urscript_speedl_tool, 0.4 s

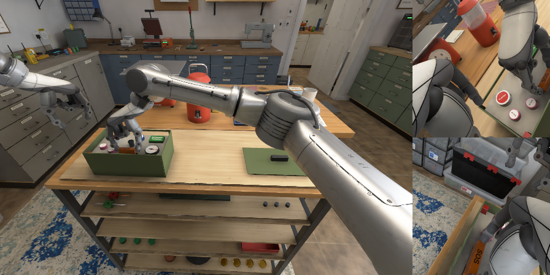R -250 346 419, -1 98 -20, -100 0 4, 31, tips 13 17 134, 16 80 135, 7 48 68, -11 47 60. L -380 257 435, 0 100 0, -52 0 -85, 32, tips 13 -18 134, 16 -84 135, 7 -47 80, -11 -43 72. Base. Head 3 36. Camera 1302, 0 59 81, 100 0 0

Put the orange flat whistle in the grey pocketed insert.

speedl(in_tool([-0.005, 0.002, 0.010, -0.02, 0.08, 0.02]), a=5) # right
rq_move(217) # right
set_thumb([0.000, 0.000, 0.000]) # right
set_index([0.000, 0.000, 0.000]) # right
set_middle([0.000, 0.000, 0.000]) # right
set_ring([0.000, 0.000, 0.000]) # right
speedl(in_tool([0.000, 0.000, 0.000, 0.00, 0.00, 0.00]), a=5) # left
rq_move(177) # left
set_thumb([0.000, 0.000, 0.000]) # left
set_index([0.000, 0.000, 0.000]) # left
set_middle([0.000, 0.000, 0.000]) # left
set_ring([0.000, 0.000, 0.000]) # left
set_base([0.000, 0.000, 0.000])
set_head([0.00, 0.00])
